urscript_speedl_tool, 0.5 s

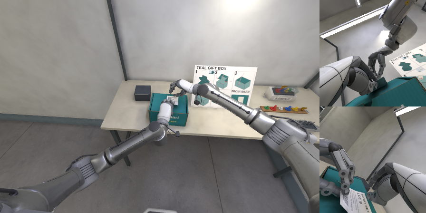R 85 535 633, -46 82 34, -66 -58 48, 14, tips 16 36 134, 25 65 135, 7 66 135, -12 66 132. L 72 558 551, 29 48 83, -1 87 -50, 0, tips 18 -46 133, 25 -58 135, 7 -59 135, -12 -55 131. Base. Head 5 46. Camera 1539, 0 72 69, 100 0 0

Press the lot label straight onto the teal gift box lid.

speedl(in_tool([0.006, -0.013, 0.032, 0.00, 0.00, 0.00]), a=5) # right
rq_move(220) # right
set_thumb([0.000, 0.000, 0.000]) # right
set_index([0.000, 0.000, 0.000]) # right
set_middle([0.000, 0.000, 0.000]) # right
set_ring([0.000, 0.000, 0.000]) # right
speedl(in_tool([-0.001, 0.004, 0.001, 0.00, 0.00, -0.01]), a=5) # left
rq_move(255) # left
set_thumb([0.000, 0.000, 0.000]) # left
set_index([0.000, 0.000, 0.000]) # left
set_middle([0.000, 0.000, 0.000]) # left
set_ring([0.002, 0.002, -0.001]) # left
set_base([0.000, 0.000, 0.000])
set_head([0.00, 0.00])
